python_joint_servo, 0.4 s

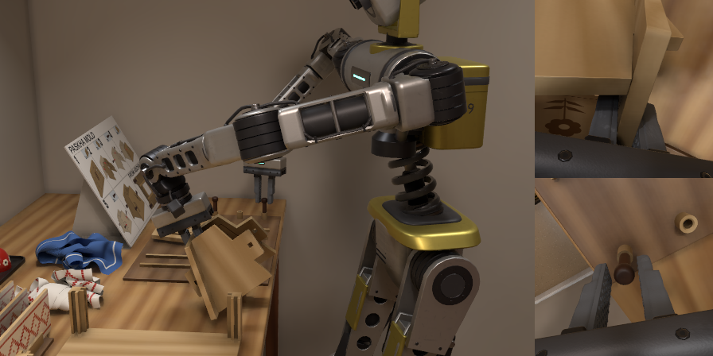R joints 63 102 -109 105 -94 43 -55, 214 -507 819, 2 5 -100, 85 -53 -1, 25. L joints 78 -1 -106 54 105 -88 -51, 429 3 865, -38 9 -92, 89 -23 -39, 11. Torso joints 467. Base. Camera 524 1278 1388, -17 -95 -27, -98 17 0
right.servo_j([1.096, 1.779, -1.906, 1.837, -1.642, 0.748, -0.966])
right.gripper.move(0.025)
left.servo_j([1.364, -0.014, -1.848, 0.937, 1.829, -1.529, -0.887])
left.gripper.move(0.011)
torso.move(0.467)
base.move(0.000, 0.000, 0.000)

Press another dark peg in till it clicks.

right.servo_j([1.099, 1.795, -1.890, 1.851, -1.640, 0.767, -0.970])
right.gripper.move(0.000)
left.servo_j([1.365, -0.015, -1.847, 0.935, 1.833, -1.535, -0.888])
left.gripper.move(0.000)
